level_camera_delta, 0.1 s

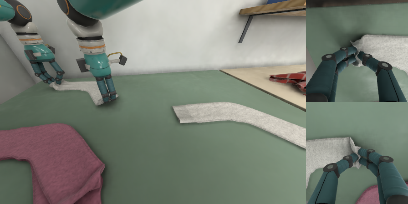R -159 193 302, -6 100 8, 58 10 -81, 0, tips 0 -7 146, 12 10 146, -12 10 146. L -439 192 430, 0 100 0, 100 0 7, 1, tips 0 9 146, 12 -9 147, -12 -9 147. Base. Head 9 36. Camera 358, 0 58 81, 100 0 0

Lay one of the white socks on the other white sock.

R503478499500500500499t500506499i500496500m500496500 L505478498500500500499t500495500i500505500m500505500 B500500500
